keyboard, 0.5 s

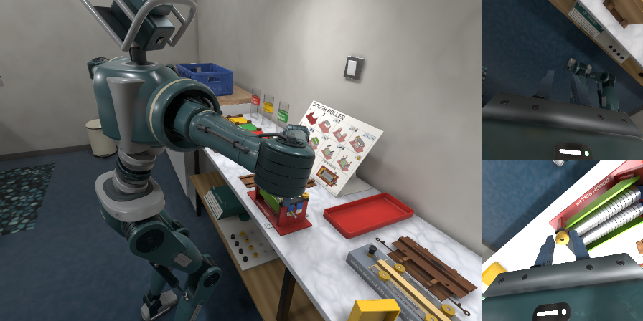R 158 478 647, -1 100 -1, -1 1 100, 33. L -314 422 1195, 0 100 0, 73 0 -69, 34. Base. Camera 597, 2 48 88, 100 -4 0

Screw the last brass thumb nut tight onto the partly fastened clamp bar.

R> i1 q51 x33
